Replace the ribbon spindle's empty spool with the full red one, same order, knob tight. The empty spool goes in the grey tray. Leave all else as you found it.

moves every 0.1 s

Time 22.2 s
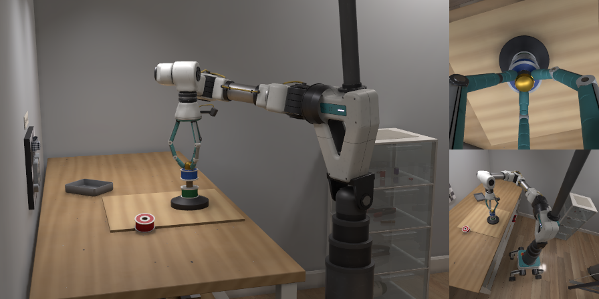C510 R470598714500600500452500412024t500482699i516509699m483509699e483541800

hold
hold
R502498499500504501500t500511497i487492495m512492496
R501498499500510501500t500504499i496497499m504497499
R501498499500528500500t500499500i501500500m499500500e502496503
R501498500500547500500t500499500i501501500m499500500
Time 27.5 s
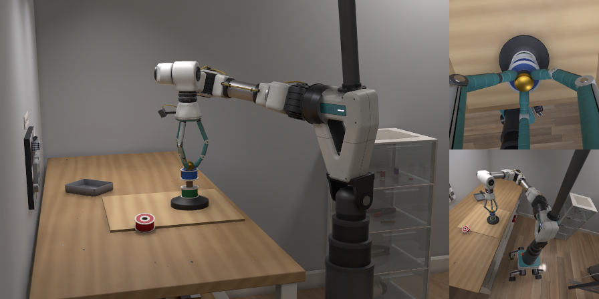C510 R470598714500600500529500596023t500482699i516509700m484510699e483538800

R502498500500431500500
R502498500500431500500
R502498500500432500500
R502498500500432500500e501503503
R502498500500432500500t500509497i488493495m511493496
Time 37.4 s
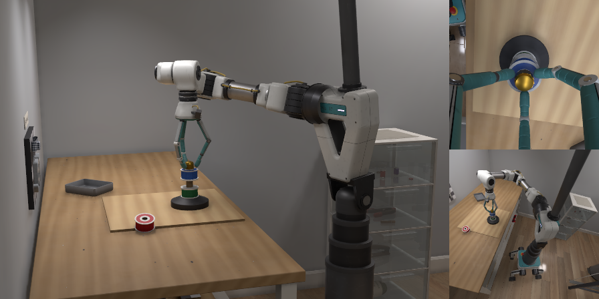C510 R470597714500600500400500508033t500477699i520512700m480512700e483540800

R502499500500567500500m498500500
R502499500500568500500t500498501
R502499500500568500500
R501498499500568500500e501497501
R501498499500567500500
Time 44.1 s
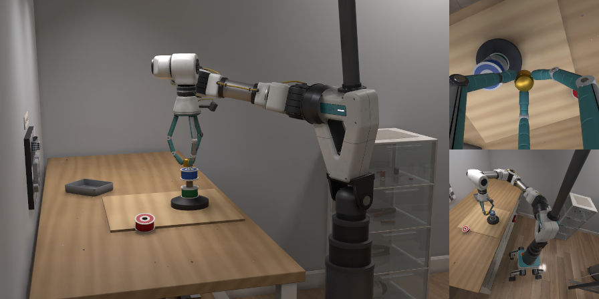C510 R471591697501600500441500419024t500482699i516510699m483510700e475536780

R502533452500515501500i486491494m515490494
R502548467500515500500i486491495
R502557481499514500500
R501558492499513500500
R501554498499511501500
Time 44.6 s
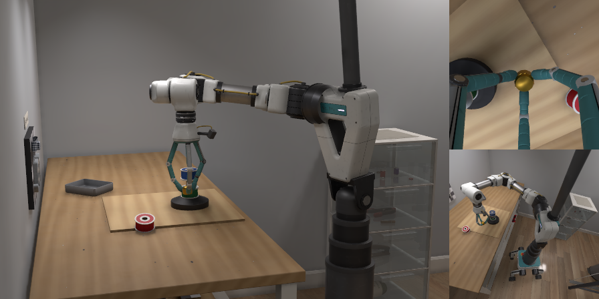C510 R471612680501600501424501435024t500482699i516509699m484509699e471542768

R502544500499508501500
R502534500500506501500
R502523500
R501516500500502500500
R501509500
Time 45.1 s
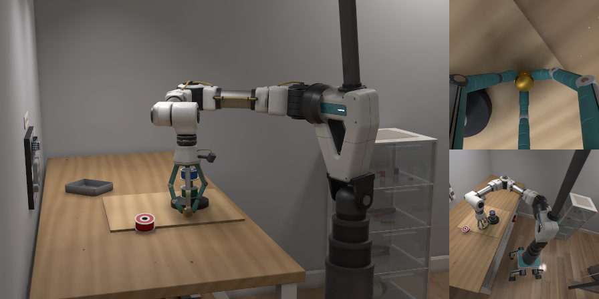C510 R471627680500600501418500442024t500482699i516509699m484509699e471549768

hold
hold
hold
Rt500506499i493495498m507496498
R501497499t500501500i500500501m501500500
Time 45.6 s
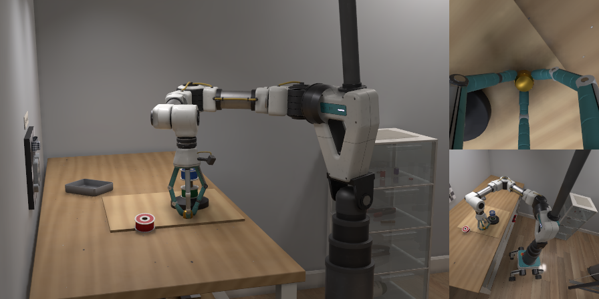C510 R471628680500600500418500443024t500482699i516509699m483509699e471549768

R501496499t500499500i501500500m499500500
R501493499t500499500i501501500m499501500
R502483500t500498499i501501499m498501499e501491503
R502471500500501500500t500497500i502501500e501486502
R502456500500502500500t500492500i507504500m493504500e501481501
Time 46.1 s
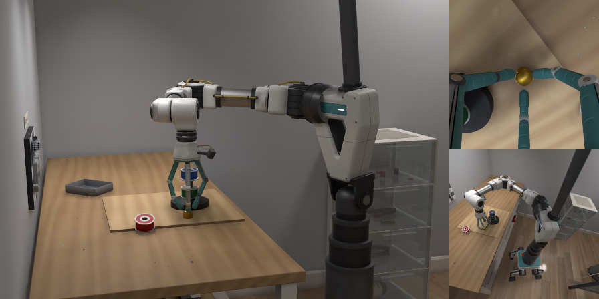C510 R471622680500600500418500443032t500477699i519511700m480511699e471547769

R501446500500503500500t500487500i511506500m489506500e502478503
R501439502500504500500t500484500i514508500m486508500
R501437507500504500500t500484500i515509500m485508500
R502442519500505500500t500486500i513508500m487507500
R501451532501505500500
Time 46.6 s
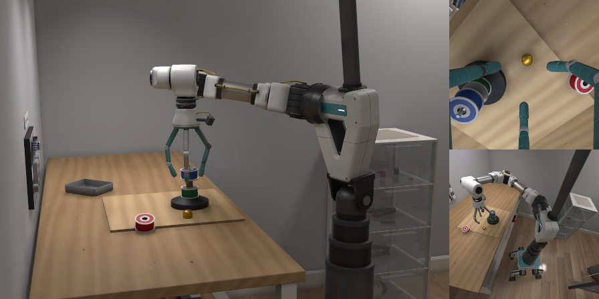C510 R471597684500600500414500448080t500453699i540523700m459523699e472537771

R502467546501505500500
R502482556501505500500m499501500
R502494559500504500500e520506557
R501499556500503500500
R501503546501503500500
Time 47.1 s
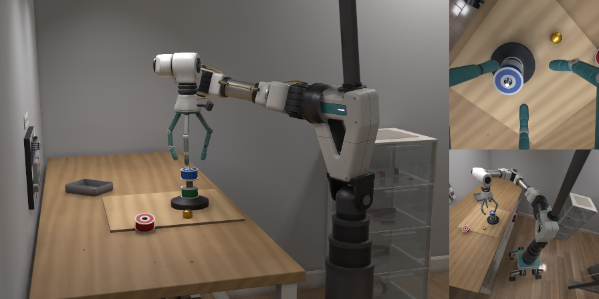C510 R470591707500600499411499453084t500451699i542525700m458524699e479536792

R502507533501503500500
R501506518
R502503507
hold
hold
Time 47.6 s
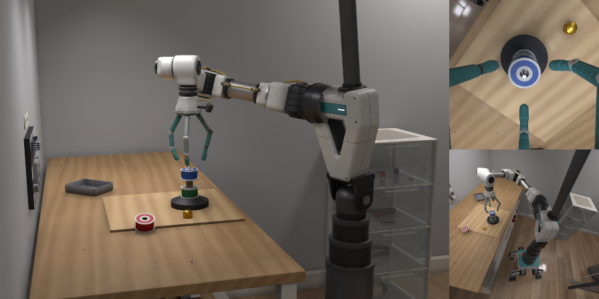C510 R470593714500600500410500456084t500451699i542525700m458524699e483539799

hold
R501508500t500505500i496497500m504498500
R501517500
R501522500t500505500i496497500m504498500
R501521500t500505500i495498500m504498500
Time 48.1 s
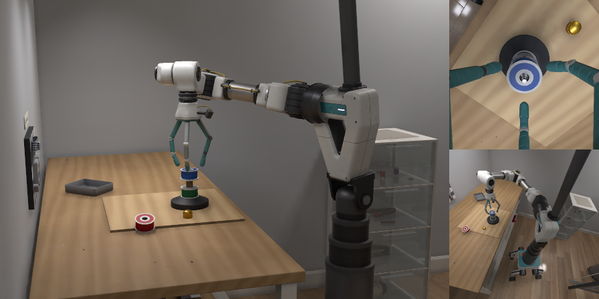C510 R470599714500600500410500456074t500457699i538522700m462522699e483540800

R502518499t500505500i495498500m504498500
R502514500500500500500t500505500i495497500m504497500
R502509500t500505500i496497500m504497500
R501505500t500505500i495497500m504498500
Rt500505500i495497500m504498500
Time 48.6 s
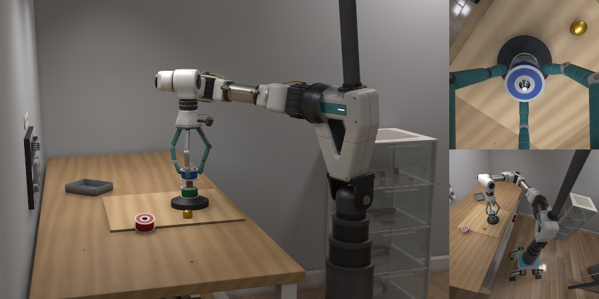C510 R470604714500600500410500455058t500465699i530517700m468518699e483542800

Rt500505500i495497500m504498500
Rt500505500i495497500m504498500
Rt500505500i495497500m504498500
R502499499t500501500i499499500m504497500
R502497499t500499500m504497500
R502486499500502500500t500503499i496497498m502499499
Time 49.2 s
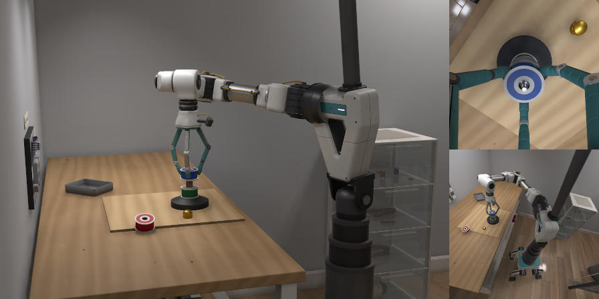C510 R470604714500600500410500456048t500469700i526515700m473515700e483543800

R501472500500504500500t500509498i490494497m507497498
R498461501500506500500t500513497i485492496m512494497e501486499
R492459505500507500500t500513497i485491496m514492496
R477470513500508500500
R462483523500508500500t500511498i485490496
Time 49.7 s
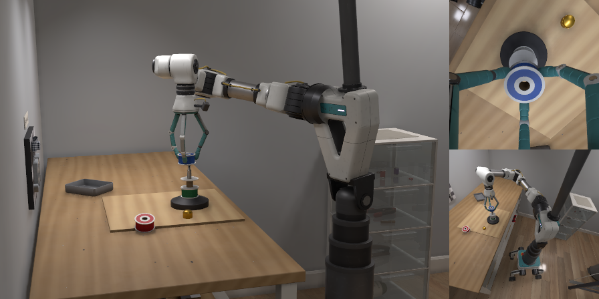C510 R469592715500600500408500462045t500472699i525515699m474515699e483538800

R450496530500509500500
R446504532500509500500
R450518530501510501500
R458531525501511501500
R471547518501511501500e505513510
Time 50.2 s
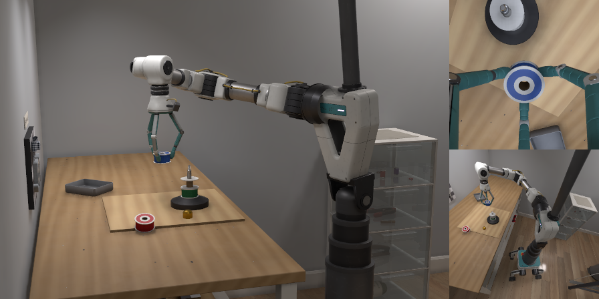C510 R447593727501600500403501475045t500472699i525515699m474515699e485541804

R483556510500510501500
R494559504500509501500
R499556501500508501500
R501546500500506501500
R502535500500504501500
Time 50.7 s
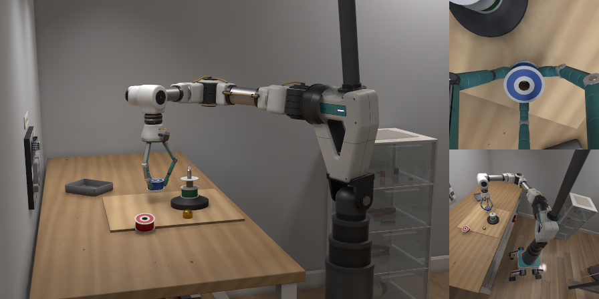C510 R441617730501600500401501489045t500472699i525515699m474515699e486548807

R502524499
R502517499
R501509499
R501504500
hold
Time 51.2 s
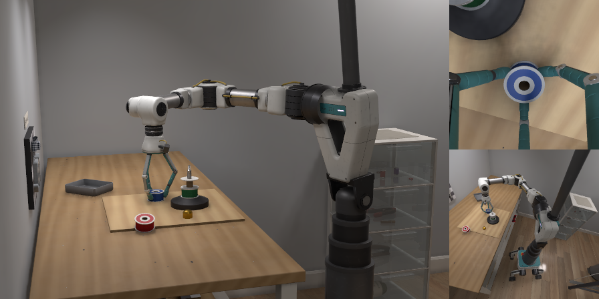C510 R441627730500600500400500491045t500472699i525515699m474515699e486550807

R502499500
hold
Rt500509498i489493497m510494497
Rt500503499i496497499m503498499
R501498500t500499500i501500500m499500500
Rt500499500i501501500m499501500
R501497500t500498500i502501500m499501500
Rt500498500i502501500m498501500
R501497499t500494500i505503500m495502500
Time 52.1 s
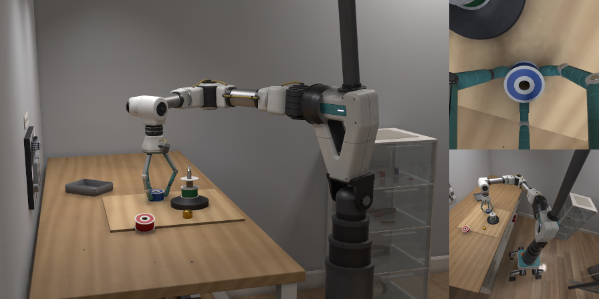C510 R441627730500600500400500491051t500469699i527516700m472517699e486550807

R502497499t500489500i509505500m491505500
R501494499t500485500i513507500m487507500
R502484499500498500500t500488500i511506500
R501471500500496500500
R501457499500494500500e500487499
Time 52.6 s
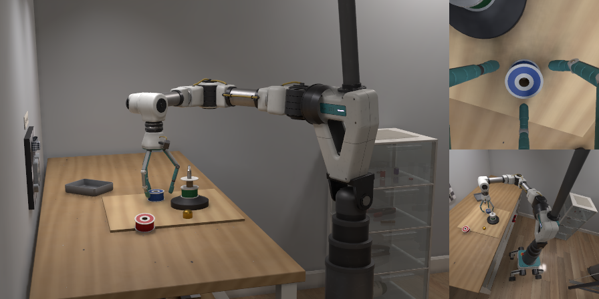C510 R441622730500600500401500490084t500451699i542524700m458524699e486549807

R502446499500492500500
R505440498500491500500
R509439495500490500500
R519444489500489500500
R530452482500488500500
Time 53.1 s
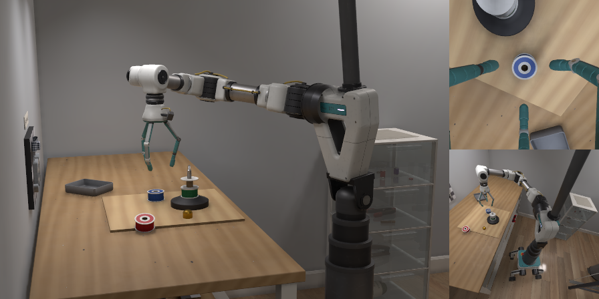C510 R442601729500600500402500478085t500451699i542525700m458524699e486542805

R543468476501488500500
R550484472501488500500e496492493
R552495471500490500500
R549500473500491499500
R541503477500493499500
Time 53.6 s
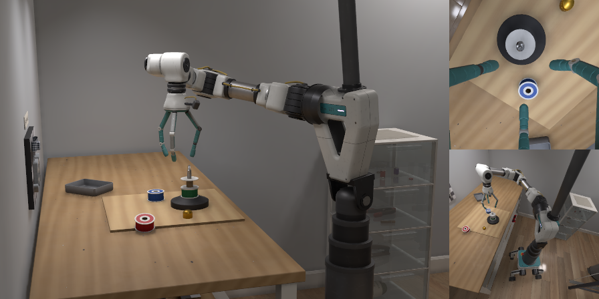C510 R463591718499600500408499461085t500451699i542525700m458524699e484538802

R531507483500494499500
R518506490500496499500
hold
hold
hold
